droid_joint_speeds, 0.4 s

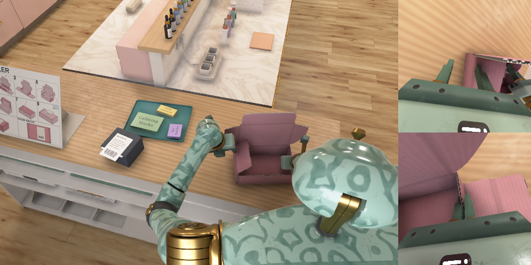R joints 66 33 -88 106 47 -89 109, 541 -121 18, 63 -1 -78, -1 -100 0, 3. L joints 43 21 -31 101 78 -110 71, 548 125 78, 32 -34 -88, -11 -94 32, 50. Torso joints 300. Base. Camera -141 220 1007, 64 1 -76, -1 -100 -2

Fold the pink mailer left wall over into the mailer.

[0.00, 0.00, 0.00, 0.00, 0.00, 0.00, 0.00, 0.96, 0.08, -0.18, -0.15, -0.06, -0.12, -0.02, 0.14, 0.60, 0.000, 0.000, 0.000, 0.000]
